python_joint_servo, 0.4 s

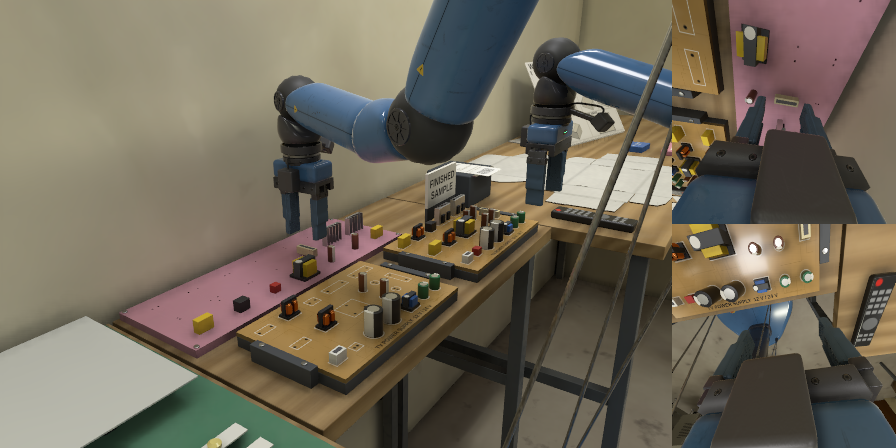R joints 13 -32 137 0 -105 -13, 231 -251 93, 0 0 -100, 0 -100 0, 94. L joints -20 23 74 0 -97 110, 543 46 52, -1 0 -100, 100 0 -1, 51. Torso joints 744. Camera -67 723 382, 59 -74 -34, -79 -61 -4
right.servo_j([0.225, -0.563, 2.398, -0.001, -1.835, -0.225])
right.gripper.move(0.094)
left.servo_j([-0.352, 0.395, 1.292, -0.002, -1.692, 1.926])
left.gripper.move(0.051)
torso.move(0.744)

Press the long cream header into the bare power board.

right.servo_j([0.228, -0.561, 2.396, 0.000, -1.836, -0.228])
left.servo_j([-0.357, 0.413, 1.224, 0.001, -1.636, 1.931])
